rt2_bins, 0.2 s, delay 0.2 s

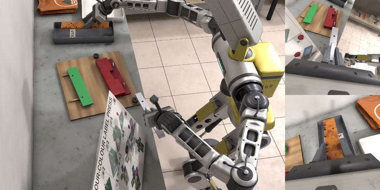R 637 -530 86, 75 -5 -66, -7 -100 0, 47. L 404 106 148, 21 -76 -62, -96 -27 0, 14. Base. Camera 616 981 1314, -13 -63 -77, -99 14 5

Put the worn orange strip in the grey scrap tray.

0 128 128 112 128 128 128 156 128 128 128 128 128 128 235 128 128 128
